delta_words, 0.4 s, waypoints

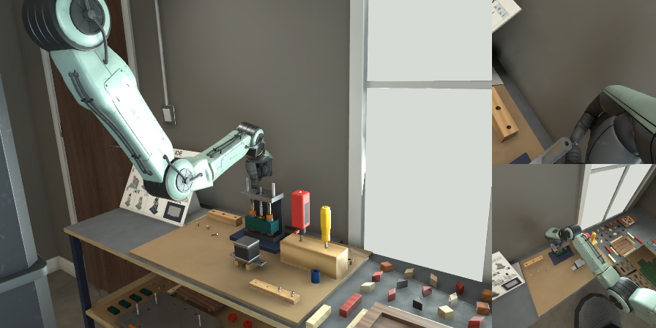R 15 449 1387, 3 99 14, 25 -14 96, 0, tips 23 43 128, 25 66 131, 8 53 79, -14 51 70. Base. Camera 641, -1 26 97, 100 6 0

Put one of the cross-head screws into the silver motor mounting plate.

R left 1 up 4t500502499i501496498m500499501r500500500
